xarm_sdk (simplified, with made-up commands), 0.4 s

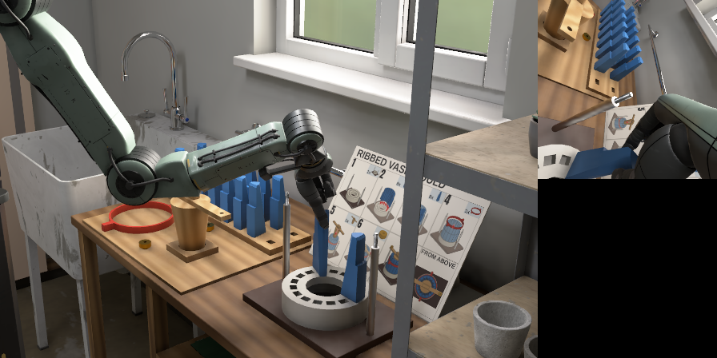R 495 -418 198, 18 -29 -94, 76 65 -5, 9, tips 20 34 148, 21 73 150, 8 52 82, -13 49 73. Camera -701 -1155 814, 75 56 -35, 59 -80 0
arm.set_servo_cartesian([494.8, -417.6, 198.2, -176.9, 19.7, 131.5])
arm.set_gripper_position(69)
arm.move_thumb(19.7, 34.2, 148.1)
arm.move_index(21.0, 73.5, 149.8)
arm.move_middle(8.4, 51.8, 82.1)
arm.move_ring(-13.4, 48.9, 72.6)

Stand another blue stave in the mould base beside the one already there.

arm.set_servo_cartesian([495.0, -417.9, 217.4, -176.8, 19.7, 131.5])
arm.set_gripper_position(0)
arm.move_thumb(21.6, 52.9, 142.5)
arm.move_index(24.5, 54.2, 142.9)
arm.move_middle(8.4, 51.8, 77.5)
arm.move_ring(-13.4, 50.1, 69.1)
